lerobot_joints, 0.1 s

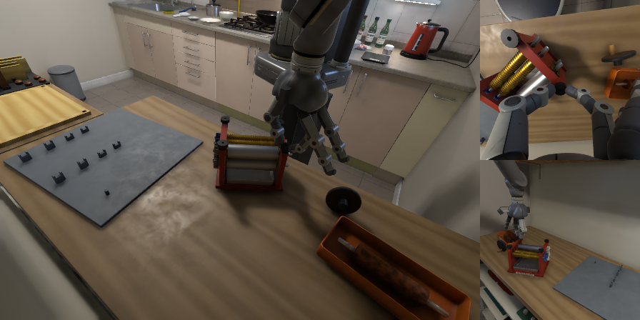R joints -49 21 1 110 -15 56 -68, 385 378 163, 0 0 -100, -22 97 0, 17, tips 0 -21 175, 30 127 155, 0 20 177, -30 126 156. Torso joints 791. Base. Camera 745 682 480, -45 -62 -65, -84 54 7
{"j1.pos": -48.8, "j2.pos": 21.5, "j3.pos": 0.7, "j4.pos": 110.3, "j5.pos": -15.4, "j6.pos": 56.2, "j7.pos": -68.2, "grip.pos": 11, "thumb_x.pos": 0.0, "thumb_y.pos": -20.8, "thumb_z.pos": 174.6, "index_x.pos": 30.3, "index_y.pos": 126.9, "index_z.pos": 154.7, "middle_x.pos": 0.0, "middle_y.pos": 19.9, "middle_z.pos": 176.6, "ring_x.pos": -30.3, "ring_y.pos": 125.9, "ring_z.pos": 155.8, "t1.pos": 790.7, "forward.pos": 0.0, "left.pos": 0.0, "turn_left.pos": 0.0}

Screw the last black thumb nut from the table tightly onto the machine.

{"j1.pos": -52.5, "j2.pos": 21.5, "j3.pos": -3.8, "j4.pos": 110.2, "j5.pos": -13.3, "j6.pos": 56.4, "j7.pos": -45.1, "grip.pos": 2, "thumb_x.pos": 0.0, "thumb_y.pos": 5.5, "thumb_z.pos": 162.7, "index_x.pos": 30.3, "index_y.pos": 127.4, "index_z.pos": 155.1, "middle_x.pos": 0.0, "middle_y.pos": -18.5, "middle_z.pos": 156.0, "ring_x.pos": -30.3, "ring_y.pos": 126.5, "ring_z.pos": 155.7, "t1.pos": 790.7, "forward.pos": 0.0, "left.pos": 0.0, "turn_left.pos": 0.0}
